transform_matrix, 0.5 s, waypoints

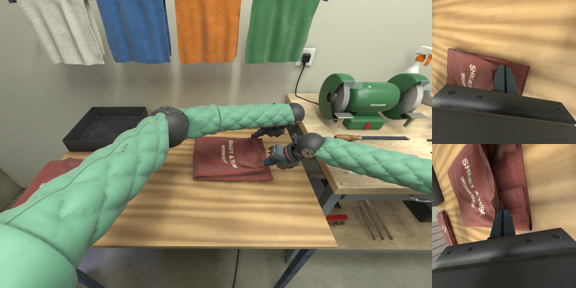R 697 -203 838, 34 53 -78, 1 -83 -56, 2. L 885 -199 838, 34 53 -78, 1 -83 -56, 2. Base. Head 0 41. Camera 149 -7 1433, 75 0 -66, 0 -100 0
right matrix: 0.939 0.013 0.343 0.697 -0.182 -0.828 0.531 -0.203 0.291 -0.561 -0.775 0.838; gripper: 0.002
left matrix: 0.941 0.011 0.339 0.885 -0.182 -0.828 0.530 -0.199 0.287 -0.560 -0.777 0.838; gripper: 0.002
base: 0.000 0.000 0.000
head: 0.002 0.716

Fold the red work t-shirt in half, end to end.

right matrix: 0.940 0.012 0.342 0.697 -0.189 -0.815 0.548 -0.213 0.285 -0.579 -0.764 0.821; gripper: 0.001
left matrix: 0.940 0.003 0.341 0.885 -0.195 -0.816 0.544 -0.207 0.280 -0.578 -0.767 0.821; gripper: 0.000
head: 0.005 0.717
